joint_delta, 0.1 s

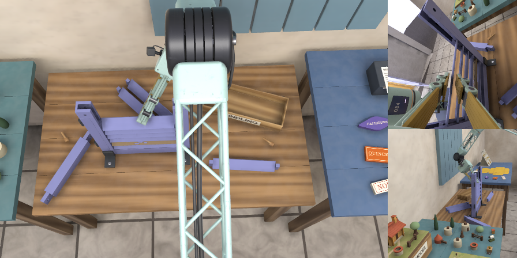R joints 11 60 84 30 83 86, 741 38 286, -52 60 -61, 69 -13 -71, 20. Torso joints 209. Camera 215 -14 1428, 36 -8 -93, -22 -98 0

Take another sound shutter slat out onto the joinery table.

R500500501501499500480
